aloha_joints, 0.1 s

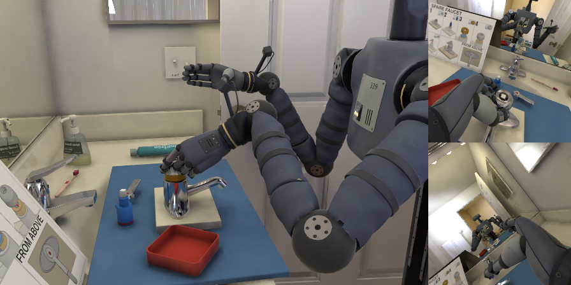R joints 6 15 18 141 43 -53 64, 494 -227 290, 62 78 -5, 75 -58 30, 96, tips 15 -12 123, 21 106 124, 4 106 125, -13 107 122, -28 104 102. L joints 51 25 -60 122 7 -95 124, 557 29 129, 50 -55 -67, -74 -68 1, 31, tips 15 -18 124, 14 -82 125, 6 -45 63, -10 -43 56, -22 -42 50. Torso joints 621. Base. Camera 493 870 453, -2 -95 -31, -100 3 -1
[0.888, 0.436, -1.046, 2.122, 0.129, -1.660, 2.164, 0.32, 0.015, -0.018, 0.124, 0.014, -0.082, 0.125, 0.006, -0.045, 0.063, -0.010, -0.043, 0.056, -0.022, -0.042, 0.050, 0.112, 0.254, 0.323, 2.459, 0.755, -0.924, 1.116, 1.00, 0.015, -0.012, 0.123, 0.021, 0.106, 0.124, 0.004, 0.106, 0.125, -0.013, 0.107, 0.122, -0.028, 0.104, 0.102, 0.621, 0.000, 0.000, 0.000]

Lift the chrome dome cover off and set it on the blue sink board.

[0.890, 0.435, -1.043, 2.126, 0.132, -1.666, 2.163, 0.16, 0.018, -0.056, 0.112, 0.019, -0.043, 0.114, 0.006, -0.045, 0.063, -0.010, -0.043, 0.056, -0.021, -0.042, 0.050, 0.112, 0.255, 0.323, 2.459, 0.755, -0.924, 1.116, 1.00, 0.015, -0.012, 0.123, 0.021, 0.106, 0.124, 0.004, 0.106, 0.125, -0.013, 0.107, 0.122, -0.028, 0.104, 0.102, 0.621, 0.000, 0.000, 0.000]
